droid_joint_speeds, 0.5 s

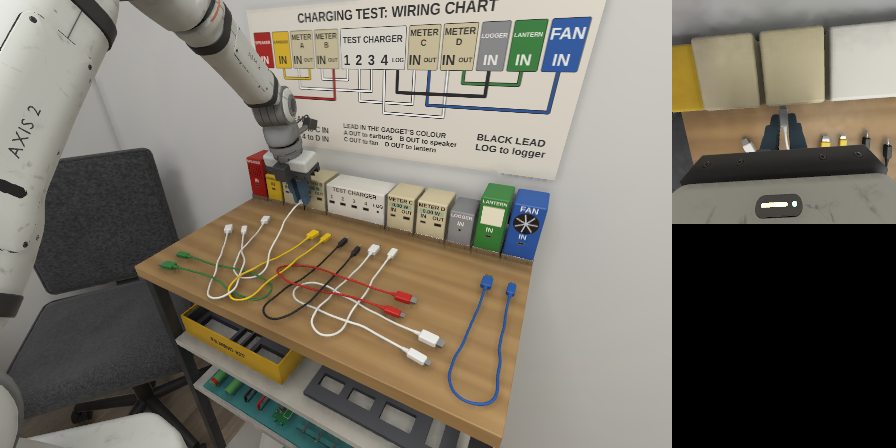R joints 28 40 90 -5 36 18, 627 -319 52, 19 -16 -97, -67 -74 0, 12. Torso joints 426. Base. Camera -108 -260 398, 85 -16 -50, -21 -98 -5

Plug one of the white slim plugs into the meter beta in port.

[0.01, 0.05, -0.09, 0.01, 0.04, -0.02, 1.00, 0.000, 0.000, 0.000, 0.000]
